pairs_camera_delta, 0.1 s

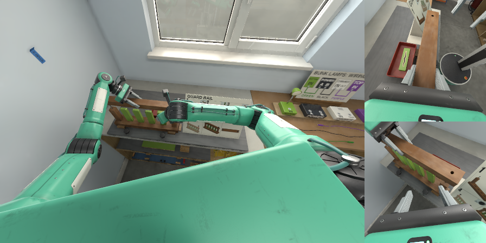R -96 -33 657, -38 2 92, 79 -51 34, 70. L -272 -117 759, 70 47 54, -13 83 -54, 48. Base. Camera 1624, 0 -55 -84

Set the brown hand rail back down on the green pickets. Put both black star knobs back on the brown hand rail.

R: position x=-1 y=+0 z=+0 rotation rx=-0.1 ry=+0.1 rz=+0.0 | L: position x=+0 y=+2 z=+3 rotation rx=+0.0 ry=-0.2 rz=-0.1 grip=-10
